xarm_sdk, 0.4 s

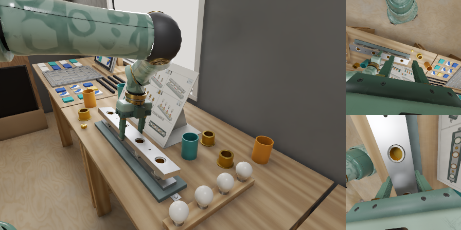R 438 -266 873, -17 9 -98, 84 -50 -20, 58. L 369 -56 1194, 0 0 -100, 45 89 0, 48. Base. Camera -106 -637 1298, 82 33 -48, 38 -92 2
right.set_servo_cartesian([438.4, -265.9, 873.2, -168.7, 0.4, 59.2])
right.set_gripper_position(447)
left.set_servo_cartesian([369.2, -56.5, 1193.9, -179.9, 0.3, 153.1])
left.set_gripper_position(372)
base.move(0.0, 0.0, 0.0)

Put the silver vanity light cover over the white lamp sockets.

right.set_servo_cartesian([435.5, -264.2, 863.8, -177.9, 0.6, 59.0])
right.set_gripper_position(369)
left.set_servo_cartesian([369.1, -56.3, 1193.9, -179.9, 0.3, 153.1])
base.move(0.1, 0.1, 0.0)
